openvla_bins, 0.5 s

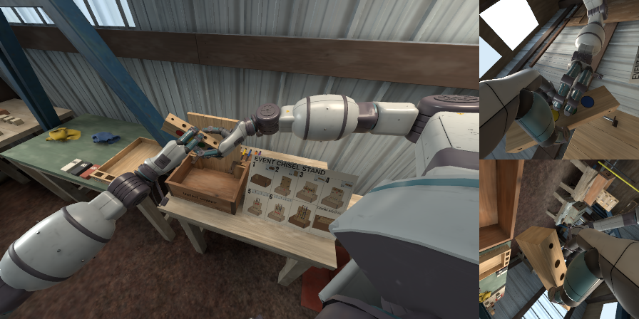R -139 -76 596, -93 -22 29, -32 88 -35, 53, tips 22 21 153, 30 95 154, 6 95 154. L -171 -68 590, 31 -52 79, -63 51 59, 50, tips 21 -23 153, 30 -94 155, 5 -92 154. Base. Head -32 44. Camera 735, 0 -72 -69

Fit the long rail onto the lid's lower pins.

158 132 104 111 130 96 115 128 128 128 128 128 128 128 128 128 128 128 128 128 128 128 75 127 132 129 128 125 129 128 128 129 128 128 128 128 128
